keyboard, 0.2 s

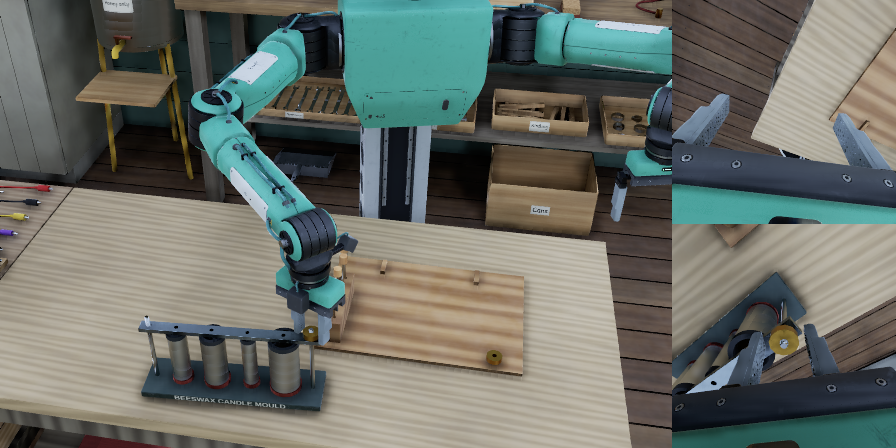R -49 986 1041, 0 100 0, 82 0 -57, 41. L 567 875 1234, 0 100 0, -100 0 -8, 110. Camera 1923, 0 59 81, 100 1 0

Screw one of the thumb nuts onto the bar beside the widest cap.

-
